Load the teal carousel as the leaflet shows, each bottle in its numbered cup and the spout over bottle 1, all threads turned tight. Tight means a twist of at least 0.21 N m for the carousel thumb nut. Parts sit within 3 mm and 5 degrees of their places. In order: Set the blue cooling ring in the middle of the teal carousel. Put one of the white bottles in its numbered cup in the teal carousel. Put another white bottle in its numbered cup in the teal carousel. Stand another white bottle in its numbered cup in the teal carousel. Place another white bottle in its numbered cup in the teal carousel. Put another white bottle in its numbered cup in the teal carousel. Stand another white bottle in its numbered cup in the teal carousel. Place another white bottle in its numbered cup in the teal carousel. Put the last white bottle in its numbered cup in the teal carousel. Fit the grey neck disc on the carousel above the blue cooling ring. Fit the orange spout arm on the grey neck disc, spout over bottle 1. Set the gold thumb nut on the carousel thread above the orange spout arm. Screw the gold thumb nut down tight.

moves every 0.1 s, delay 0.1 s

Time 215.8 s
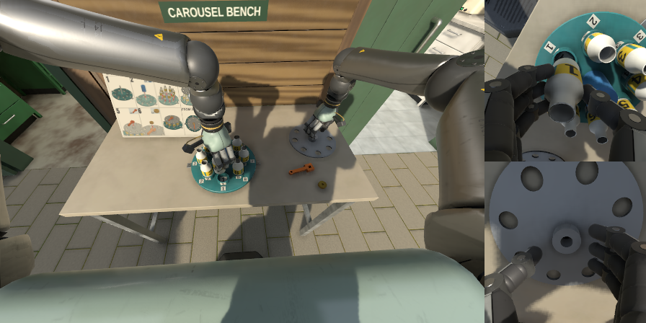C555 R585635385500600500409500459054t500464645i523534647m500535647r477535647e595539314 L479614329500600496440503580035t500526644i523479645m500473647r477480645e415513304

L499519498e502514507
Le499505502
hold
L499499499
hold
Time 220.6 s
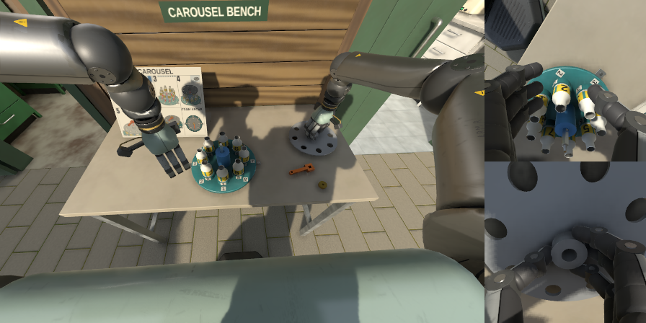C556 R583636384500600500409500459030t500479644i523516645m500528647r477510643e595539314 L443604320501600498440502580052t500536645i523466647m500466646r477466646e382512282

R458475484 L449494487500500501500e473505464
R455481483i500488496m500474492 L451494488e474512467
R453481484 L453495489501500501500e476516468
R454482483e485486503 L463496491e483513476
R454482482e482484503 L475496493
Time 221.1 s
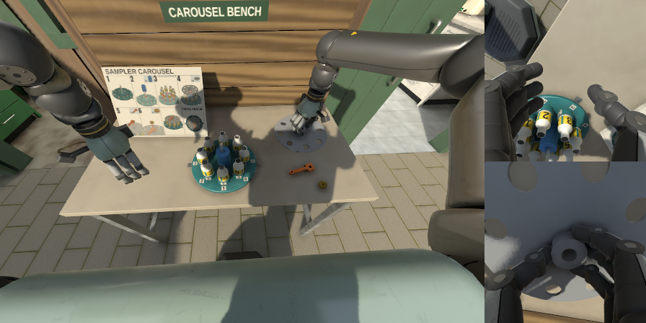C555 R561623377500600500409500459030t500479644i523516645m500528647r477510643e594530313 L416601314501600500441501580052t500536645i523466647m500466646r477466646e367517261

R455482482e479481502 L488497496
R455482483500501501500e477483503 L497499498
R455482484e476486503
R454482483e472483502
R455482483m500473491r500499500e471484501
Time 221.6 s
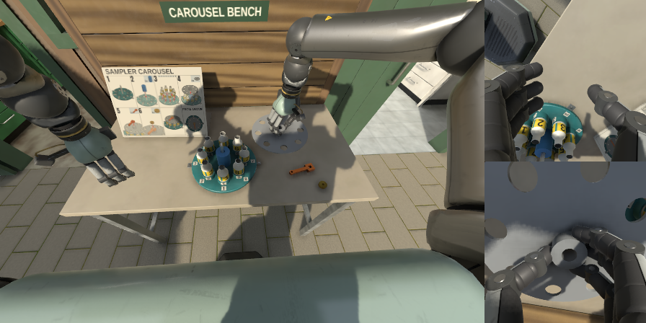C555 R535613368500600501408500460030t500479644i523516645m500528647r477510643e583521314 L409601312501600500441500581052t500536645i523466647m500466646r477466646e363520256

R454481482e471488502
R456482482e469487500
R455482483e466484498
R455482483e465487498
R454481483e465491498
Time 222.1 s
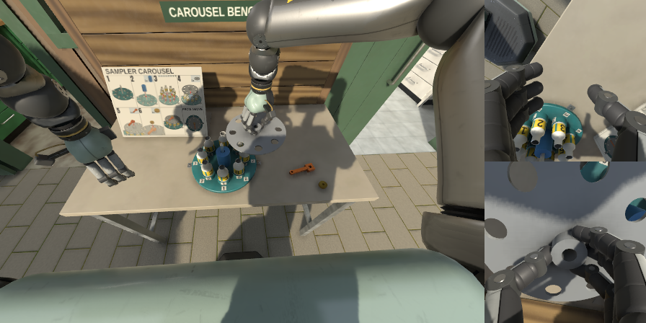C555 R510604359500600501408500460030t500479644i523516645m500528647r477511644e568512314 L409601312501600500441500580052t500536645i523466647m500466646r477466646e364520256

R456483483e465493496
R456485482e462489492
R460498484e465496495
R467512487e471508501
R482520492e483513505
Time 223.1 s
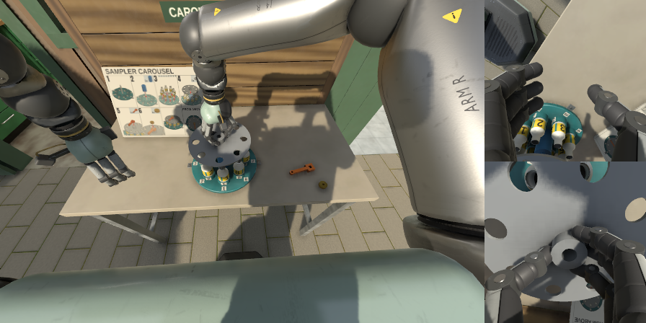C555 R480605349500600501408500460030t500479644i523516645m500528647r477511644e544512313 L410601312500600500441500580052t500536645i523466647m500466646r477466646e364520256

hold
hold
R503499500 L503499500
R504499499
R503499499
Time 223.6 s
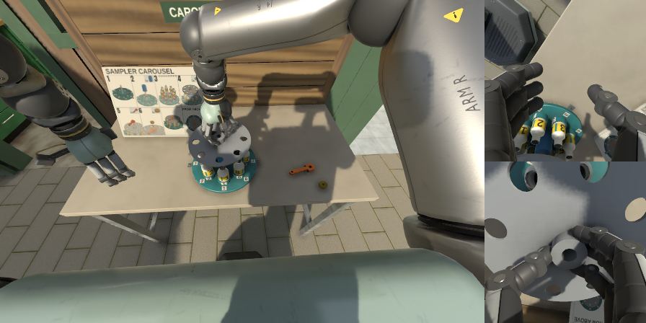C555 R480605349500600501408500460030t500479644i523516645m500528647r477511644e545512313 L410601313501600500441500580052t500536645i523466647m500466646r477466646e364520257

Rt500524489m500473490r500499500
hold
hold
R503503501499501502500
R504507503498501503500 L502498499
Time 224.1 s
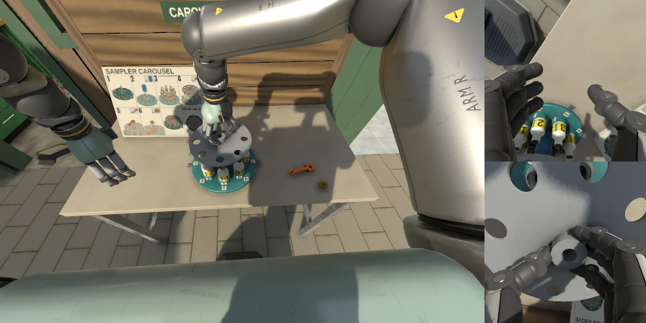C555 R481606349499600501408500460030t500479644i523516645m500528647r477511644e545512313 L410601313501600500441500580052t500536645i523466647m500466646r477466646e364519257

R503510502499501502500
R502511500
R501511499
R501509499
R501509498
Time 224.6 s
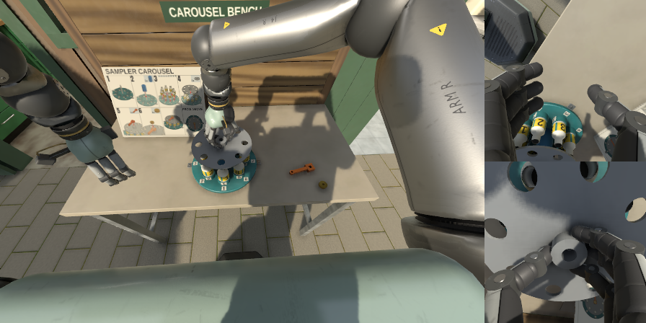C555 R481612350497600499408497462030t500479644i523516645m500528647r477511644e547516315 L410600313501600500441500580052t500536645i523466647m500466646r477466646e364519257

R501509499
R501509499
R501508499
R501507498
R501505499t500518493i500491497m500479494
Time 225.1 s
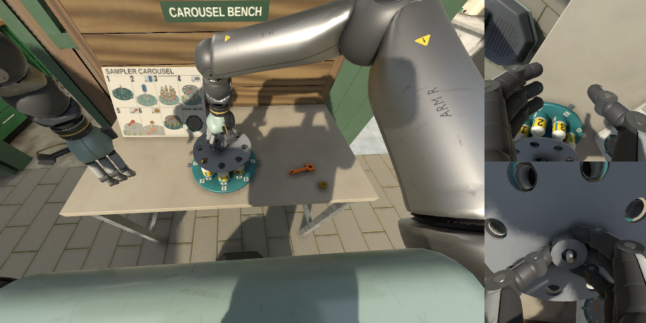C555 R481618350497600499408497462030t500479644i523516645m500528647r477511644e547519317 L410600313501600500441500580052t500536645i523466647m500466646r477466646e364519257

R501505499t500506498i500497499m500492498r500499500
R501505499t500499500i500501500m500501500r500501500
R502506499
R502506499i500501500m500501500r500502500
R501503499t500500499i500501500r500502500
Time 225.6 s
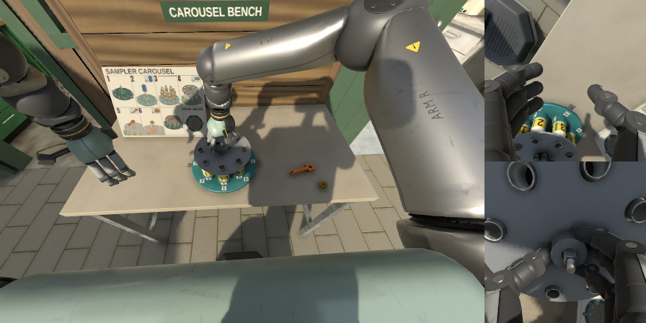C555 R481621350497600499408497461035t500477644i523518646m500530647r477511644e546522318 L410600313501600500441500580052t500536645i523466647m500466646r477466646e364519257

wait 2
Rr500502501
Rt500498500i500501499m500501499r500503500
R501500498t500494501i500508500m500505500r500511502
Rt500489501i500515500m500509499r500520502
R501500499t500489501i500514501r500524502
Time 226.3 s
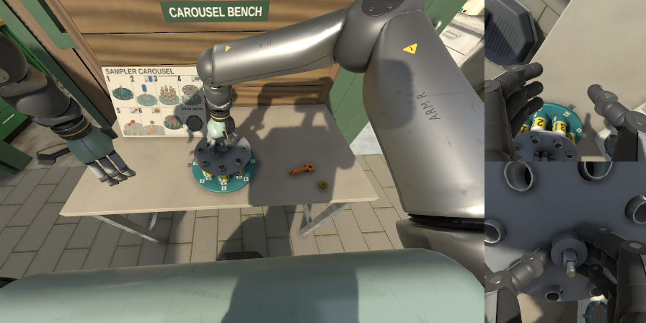C555 R481622350497600499408497461041t500474644i523523646m500533647r477518645e546522318 L410600313501600500441500580052t500536645i523466647m500466646r477466646e364519257

Rt500489501i500508501m500503500r500513501
Rt500491501r500504501
Rt500492501m500498500r500499500
R501501499m500497500
R500499498m500497500
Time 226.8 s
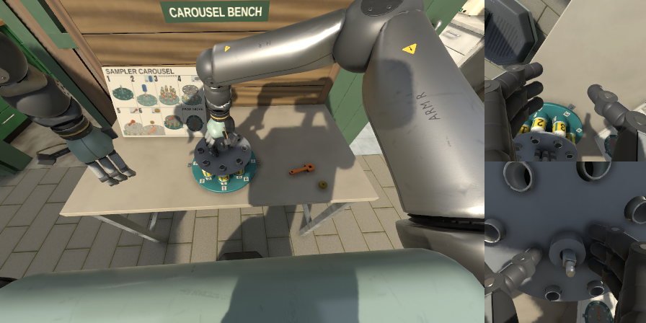C555 R481622350497600499408497461056t500463645i523534647m500537647r477534647e546522318 L410600313501600500441500580052t500536645i523466647m500466646r477466646e364519257

R500489498t500501500e498493497
R502477498500499501500t500506500i500497500m500498500r500498500e501485494
R507464498500493501500t500516497i500492499m500494499r500493499 L501499498
R516458498500486500500t500501500i500499500m500498500r500499500
R532472497500482499500t500500501i500500501m500498500r500499500
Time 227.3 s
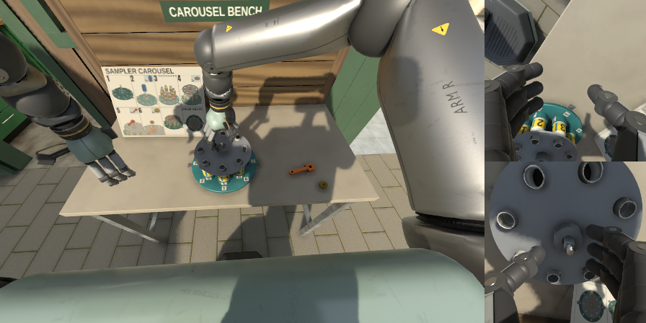C555 R483610350497600499411497455045t500470644i523529646m500532646r477530646e548516315 L410600312501600500441500580052t500536645i523466647m500466646r477466646e364519257

R546491496500480499500t500497501i500502500
R553504496500479500500 L502499500500500501500
R554510496500479500500e540493494
R552512495500479499500
R553512494501479499500
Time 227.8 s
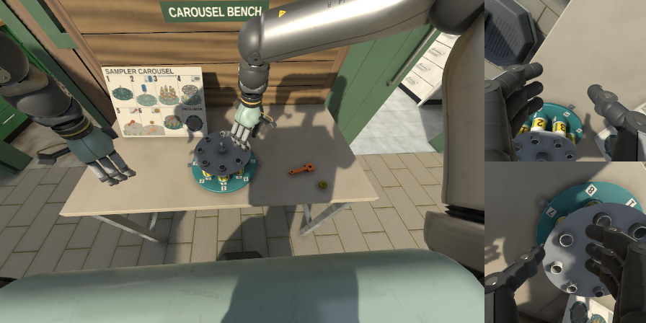C555 R508609348498600498435497424047t500467645i523531646m500531647r477531646e567508311 L410600313500600500441500581052t500536645i523466647m500466646r477466646e364519257

R552512495501480500500e540505493
R553512496501479500500e542512494
R553513495500479499500e544519494
R554513495500479499500e546524492
R553512496501479499500e542519488
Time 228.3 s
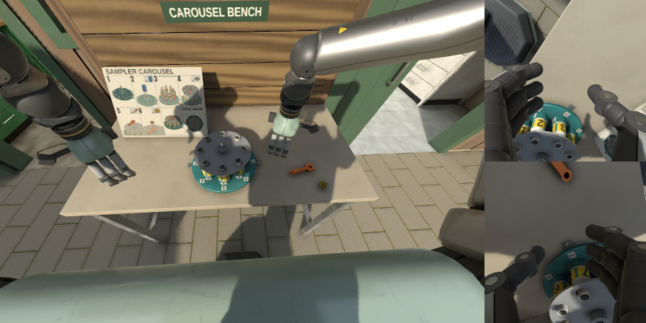C555 R536616346499600499469498405047t500467645i523531646m500531647r477531646e590512307 L410601313500600500441500580052t500536645i523466647m500466646r477466646e364519257

R553512496501479499500e540517484
R552513495501479500500e537518482
R550516495501479500500e533518482
R543525496501480499500e526524488
R533533497501481499500e519527494
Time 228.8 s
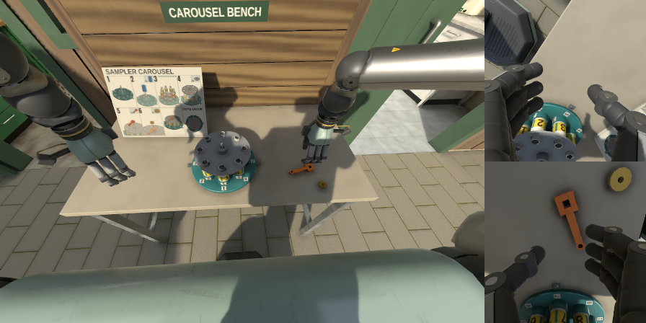C555 R564625344499600500509500400047t500467645i523531646m500531647r477531646e613522298 L410601313500600500441500580052t500536645i523466647m500466646r477466646e364519257

R519531499500485499500e510524500
R507524499500489500500e504520503
R501512499501494500500e502512502
hold
hold
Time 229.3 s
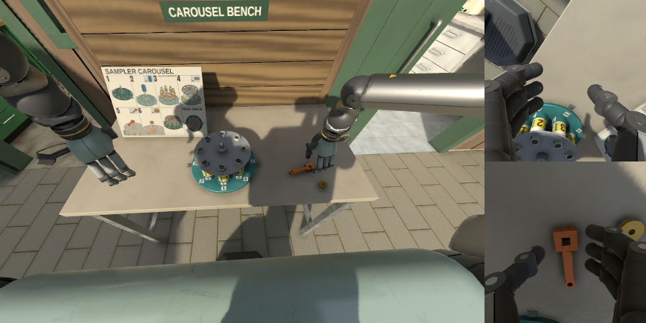C555 R572637343500600500530500405047t500467645i523531646m500531647r477531646e619534296 L410600313500600500441500580052t500536645i523466647m500466646r477466646e364519257

hold
hold
hold
R499499499
R498499499
hold
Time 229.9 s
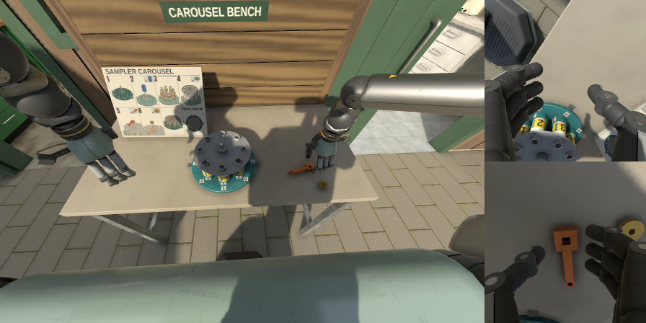C555 R571637344500600500530500405047t500467645i523531646m500531647r477531646e619534296 L410600313500600500441500580052t500536645i523466647m500466646r477466646e364519257

hold
hold
R501508498
R501516498500499500500t500502500i500499500m500498500r500499500
R500519498t500506500i500495500m500495500r500496500e499513505
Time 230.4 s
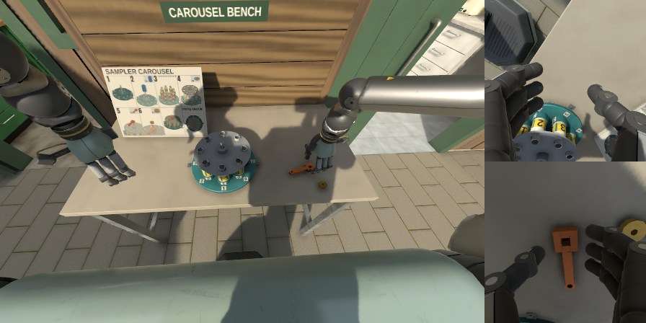C555 R571640343500600500530500405047t500467645i523531646m500531647r477531646e619534297 L410600313500600500441500580052t500536645i523466647m500466646r477466646e364519257

R500517499t500509500i500492500m500492500r500492500e500515504
R501509499t500511500i500490500m500490500r500490500e499511503
Rt500511500i500489500m500489500r500489500e499505502
R500500499t500506499i500498500m500497500r500498500
Rt500512495i500496499m500493498r500497499
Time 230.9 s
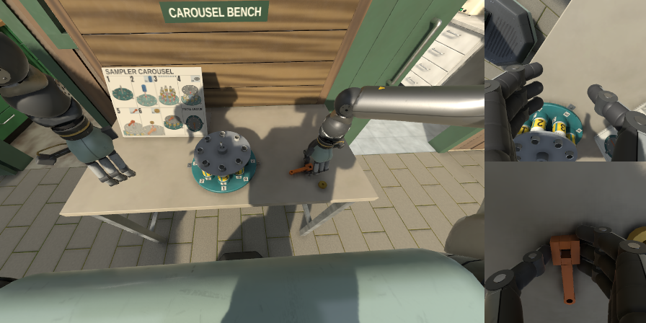C555 R571645343500600500531500405028t500477646i523520646m500523647r477519646e619540298 L410600313500600500441500580052t500536645i523466647m500466646r477466646e364519257

R498500499t500520491i500494497m500489496r500494497
R491496499500497500500i500492497m500488496
R482490500500493500500t500519493i500492498m500482495r500493498
R470482502500488500500t500516494i500496500m500479494
R461477502500484500500i500499500r500493498
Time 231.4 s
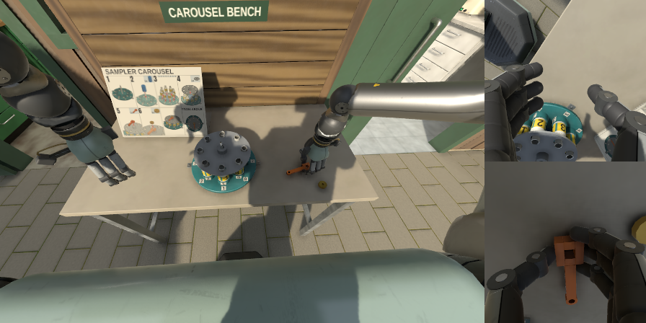C555 R565643344500600500537500407026t500482643i523514644m500526647r477518645e617538300 L410600313500600500441500580052t500536645i523466647m500466646r477466646e364519257

R455474502500483500500m500478493
R455474502500483499500
R456474502499483499500
R456474502499482500500e463481516
R456475502500483500500
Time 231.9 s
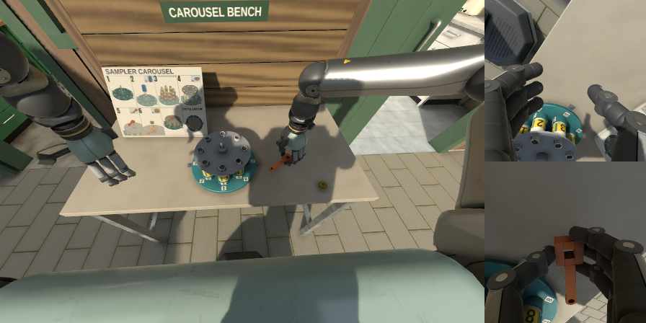C555 R541629345501600499566499425026t500482644i523513644m500526647r477517645e601530309 L410601313500600500441500580052t500536645i523466647m500466646r477466646e364519257

R456474502500483500500
R456474502500482500500e460482509
R456474502500482500500e456474504
R456475502499483500500e455475501
R456474502500483500500i500501501
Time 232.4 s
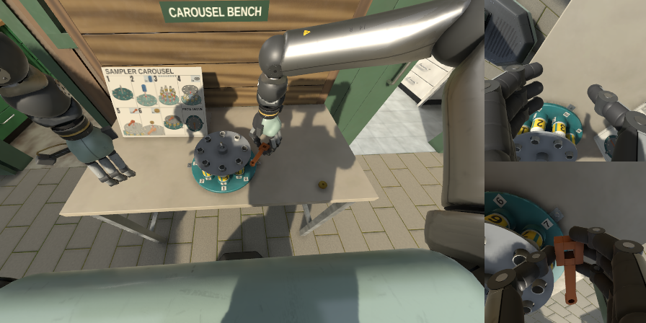C555 R517615347502600499587498451026t500482644i523513644m500526647r477517645e580519314 L410600313500600500441500580052t500536645i523466647m500466646r477466646e364519257

R457474502500483500500
R457474502500483500500
R456474502500482500500
R457478502500482500500
R460491502500483500500
